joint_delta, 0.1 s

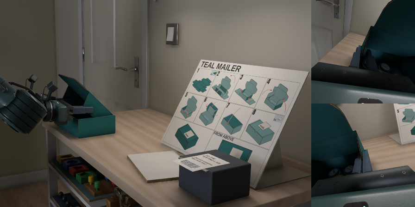R joints 44 34 -89 111 -42 -80 100, 511 -98 942, 100 0 -6, 0 -100 -3, 2. L joints 24 27 -66 110 -51 -70 85, 507 92 940, 100 5 -8, 5 -100 3, 16. Torso joints 432. Base. Camera 44 -1301 1204, 51 84 -18, 86 -52 1

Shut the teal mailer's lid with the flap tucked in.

R500500500501507500496498 L489510496522493494492500 B500500500
